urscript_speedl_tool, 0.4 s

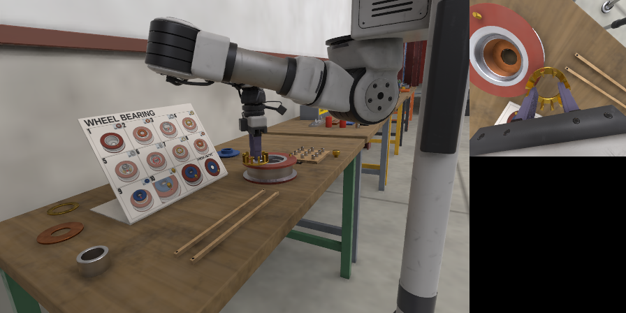R 50 216 832, -1 100 0, 19 1 -98, 40. Base. Camera 324, -2 25 97, 100 7 0

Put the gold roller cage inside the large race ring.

speedl(in_tool([0.138, -0.176, 0.012, 0.01, 0.00, 0.02]), a=5)
rq_move(157)
set_base([0.000, 0.000, 0.000])
